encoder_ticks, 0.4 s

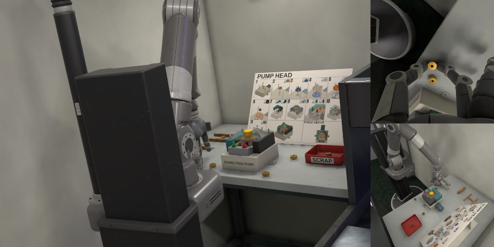R joints 4 25 28 119 -31 47 2, 492 159 24, 0 0 -100, 93 36 0, 20, tips 0 -23 176, 30 125 156, 0 20 179, -30 125 157. Torso joints 655. Camera -987 -661 597, 84 48 -24, 46 -87 -16
2098,2333,2372,3401,1700,2582,2075,20,0,-23,176,30,125,156,0,20,179,-30,125,157,655

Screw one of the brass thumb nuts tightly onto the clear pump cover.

2101,2332,2376,3401,1699,2585,2063,3,0,-13,172,30,115,165,0,6,173,-30,114,165,655
